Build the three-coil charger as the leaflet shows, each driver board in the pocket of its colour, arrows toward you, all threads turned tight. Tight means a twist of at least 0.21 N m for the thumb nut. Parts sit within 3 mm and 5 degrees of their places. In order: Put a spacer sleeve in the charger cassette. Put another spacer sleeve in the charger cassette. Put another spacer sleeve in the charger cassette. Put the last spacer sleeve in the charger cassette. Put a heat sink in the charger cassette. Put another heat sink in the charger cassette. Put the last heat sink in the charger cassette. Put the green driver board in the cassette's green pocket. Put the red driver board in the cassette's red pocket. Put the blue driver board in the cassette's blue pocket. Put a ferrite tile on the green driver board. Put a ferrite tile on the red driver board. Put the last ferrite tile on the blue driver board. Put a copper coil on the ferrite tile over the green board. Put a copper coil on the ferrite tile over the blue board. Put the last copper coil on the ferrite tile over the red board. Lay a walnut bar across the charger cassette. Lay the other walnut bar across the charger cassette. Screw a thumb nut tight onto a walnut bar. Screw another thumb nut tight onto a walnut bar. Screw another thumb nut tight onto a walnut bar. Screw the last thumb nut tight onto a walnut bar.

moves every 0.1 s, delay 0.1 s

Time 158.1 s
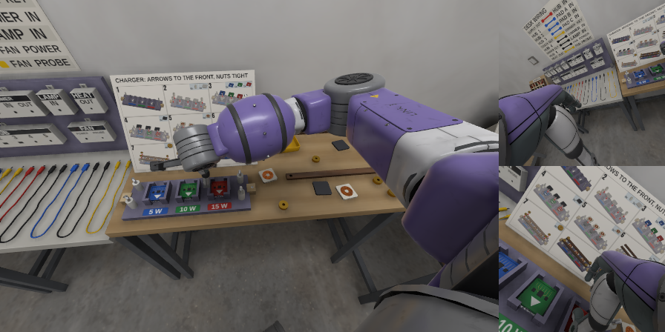C549 R476607339499600499485500599033t515514609i515580610m506543574r490541566e553546329 L404531217500600500553500415096t515512623i521394624m504394625r487393622e417530138 E468549

R551505516e554491491
R551505516499499500500e551489487
R551505517500498499500e550489483
R551505519
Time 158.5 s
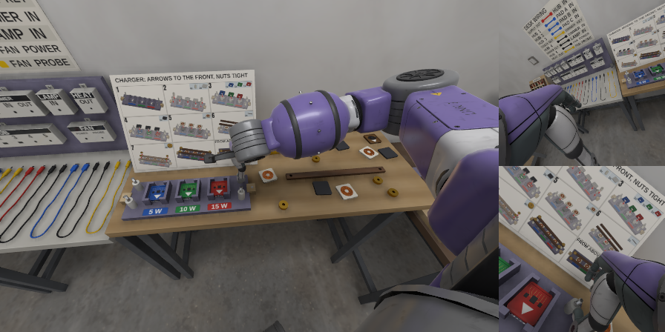C549 R499610346500600500482500598033t515514609i515580610m506543574r490541566e577542323 L404531217500600500553500415096t515512623i521394624m504394625r487393622e417530138 E468549

R549505519500499500500
R549505519500498500500
R550505521
R550504521500499500500
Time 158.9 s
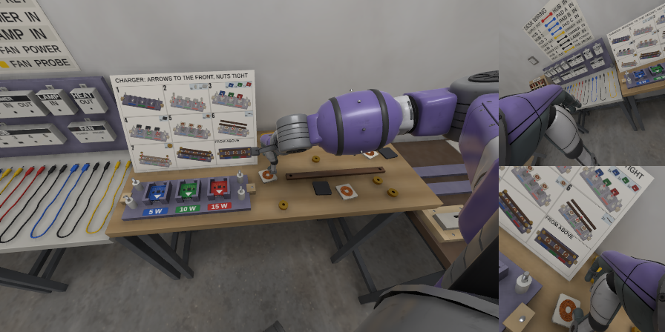C549 R520612355500600500480500598033t515514609i515580610m506543574r490541566e595538312 L404531217500600500553500415096t515512623i521394624m504394625r487393622e417530138 E468549

R550505521500498500500
R549505522
R549504523500499500500
R549504523500498500500
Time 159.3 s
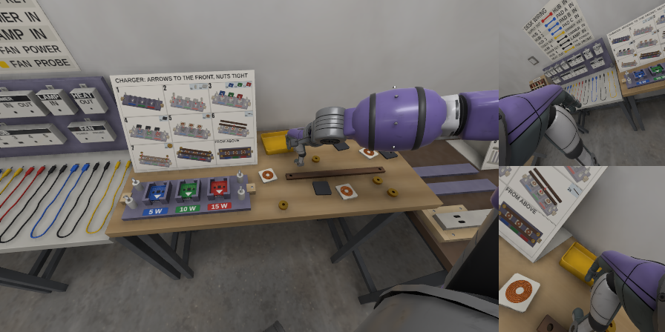C549 R542614364500600499477501597033t515514609i515580610m506543574r490541566e605534302 L404531217500600500553500415096t515512623i521394624m504394625r487393622e417530138 E468549

R548504523
R548505523501499500500
R548505523501498500500
R548505523
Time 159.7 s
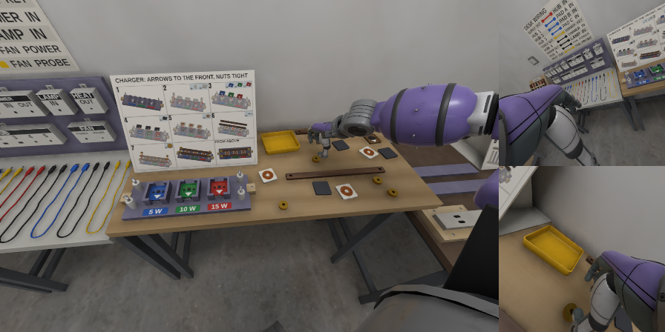C549 R564616375500600500475500597033t515514609i515580610m506543574r490541566e609532298 L404531217500600500553500415096t515512623i521394624m504394625r487393622e417530138 E468549

R547505524500499500500
R547505524500498500500
R540504521
R534503517
